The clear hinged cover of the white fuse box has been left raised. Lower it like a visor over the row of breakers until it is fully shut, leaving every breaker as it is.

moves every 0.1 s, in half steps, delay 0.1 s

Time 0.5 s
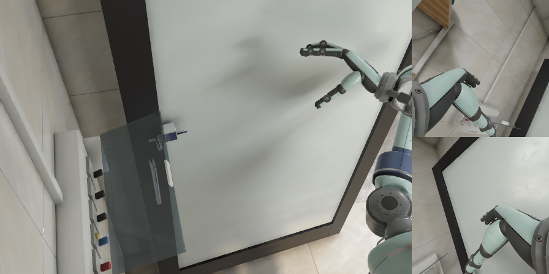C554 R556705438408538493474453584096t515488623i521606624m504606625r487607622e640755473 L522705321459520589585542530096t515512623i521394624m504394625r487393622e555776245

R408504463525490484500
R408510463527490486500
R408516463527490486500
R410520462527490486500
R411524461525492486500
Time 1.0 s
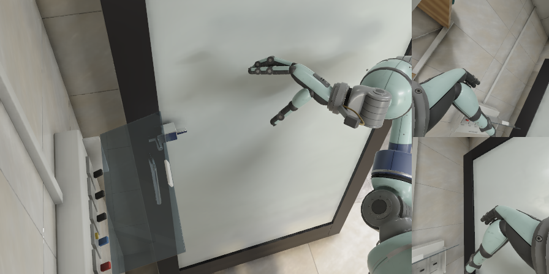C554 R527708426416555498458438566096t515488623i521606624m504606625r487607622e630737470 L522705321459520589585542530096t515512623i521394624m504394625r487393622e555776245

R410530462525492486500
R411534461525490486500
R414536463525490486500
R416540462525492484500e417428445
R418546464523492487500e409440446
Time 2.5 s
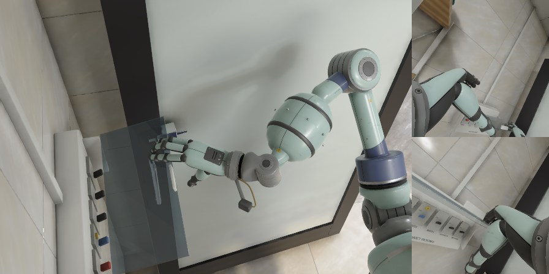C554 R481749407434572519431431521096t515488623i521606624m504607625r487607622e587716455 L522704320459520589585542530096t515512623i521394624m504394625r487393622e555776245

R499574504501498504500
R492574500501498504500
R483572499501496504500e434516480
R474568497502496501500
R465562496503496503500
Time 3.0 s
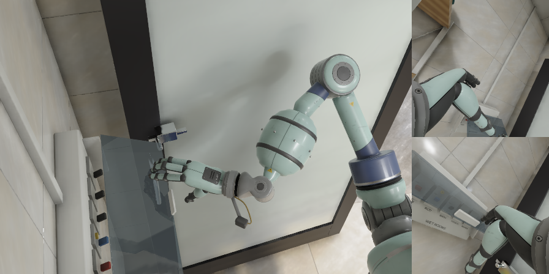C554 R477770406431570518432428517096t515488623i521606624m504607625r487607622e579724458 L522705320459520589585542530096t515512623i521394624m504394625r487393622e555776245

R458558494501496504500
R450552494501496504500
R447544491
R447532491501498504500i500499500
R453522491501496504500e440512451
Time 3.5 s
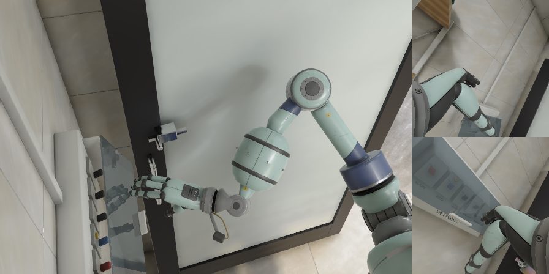C554 R464784404428567518434426515096t515488623i521606624m504607625r487607622e563730452 L522705321459520589585542530096t515512623i521394624m504394625r487393622e555776245

R462514492
R474506497501498502500
R483502499
R485502498
R481502499i502501500
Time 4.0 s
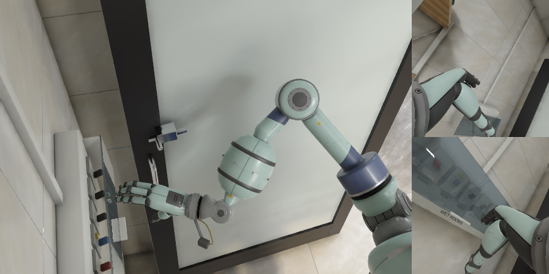C554 R455787402426565517436424513096t515488623i520604624m504607625r487607622e556731446 L522704320459520589585542530096t515512623i521394624m504394625r487393622e555776245

R477504500501500498500i503503499
R473506500
R477506500i504506498
hold
Ri505508498
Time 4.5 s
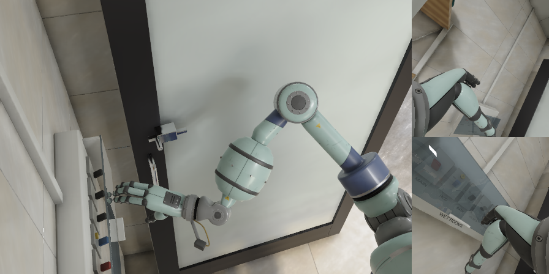C554 R453786402424563517438423513096t515488623i517598625m504607625r487607622e554732444 L524704321459520589585543530096t515512623i521394624m504394625r487393622e555776245

Ri506507499
Ri506507499
R489508505i507506499
R502506506i507505499
R522500510i508504499
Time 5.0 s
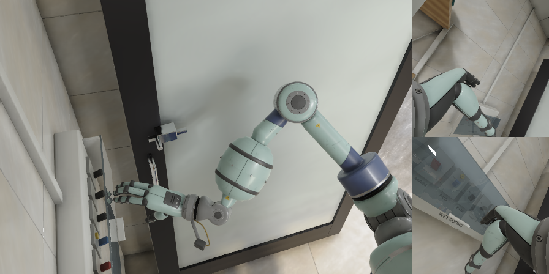C554 R454786402424563517438423513096t515488623i519599625m504606625r487607622e554732445 L523704321459520589585543530096t515512623i521394624m504394625r487393622e555776245

R548490513i507501500e518490511
R572480516i501502500e528488519
R582474517i497503500e532494524
R574478518i496504499e525498520
R555484515
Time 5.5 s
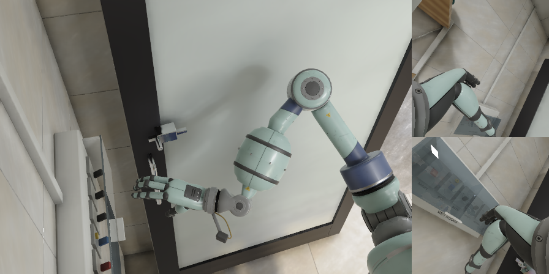C554 R468783405426565516436424512096t515488623i523605625m504606625r487607622e564731453 L522704320459520589585542530096t515512623i521394624m504394625r487393622e555776245

R530492510i498500500
R511500503
hold
hold
hold
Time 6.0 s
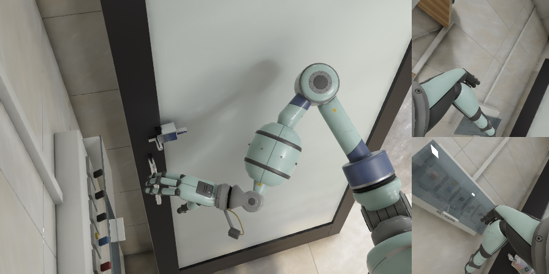C554 R473783406427566517435425512096t515488623i521605624m504606625r487607622e569731458 L521705320459520589586542530096t515512623i521394624m504394625r487393622e555776245

hold
R504496505
R506496505
R506496507
hold
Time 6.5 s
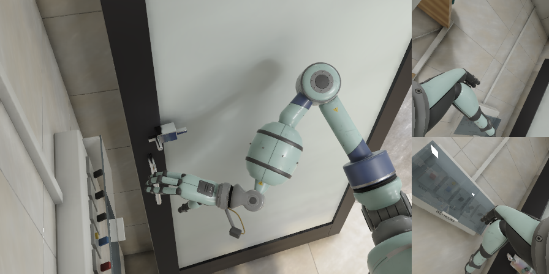C554 R474782407427566517435425512096t515488623i521605624m504606625r487607622e570731458 L522705320459520589585542530096t515512623i521394624m504394625r487393622e555776245

hold
R505496503
hold
hold
hold
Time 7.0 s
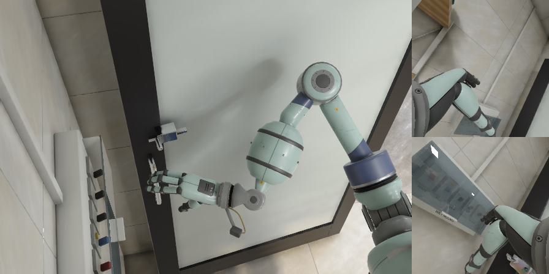C554 R474782407427566517435425512096t515488623i521605624m504606625r487607622e570732458 L522705321459520589585542530096t515512623i521394624m504394625r487393622e555776245

hold
hold
hold
hold
hold
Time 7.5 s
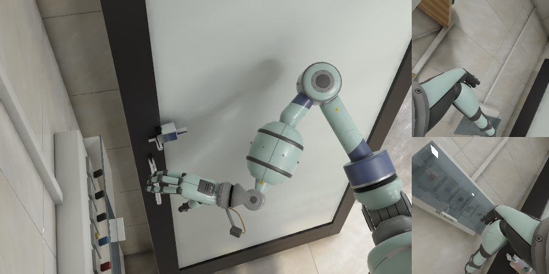C554 R474782407427566517435425512096t515488623i521605624m504606625r487607622e570732458 L522705321459520589585542530096t515512623i521394624m504394625r487393622e555776245

hold
hold
hold
hold
hold
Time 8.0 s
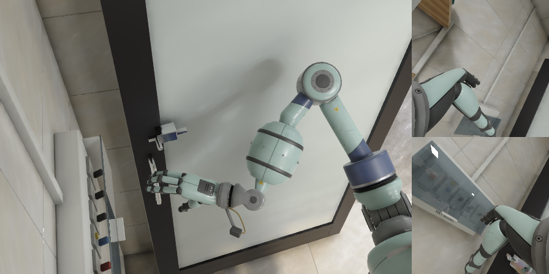C554 R474782407427566517435425512096t515488623i521605624m504606625r487607622e570732458 L522705321459520589585542530096t515512623i521394624m504394625r487393622e555776245

done
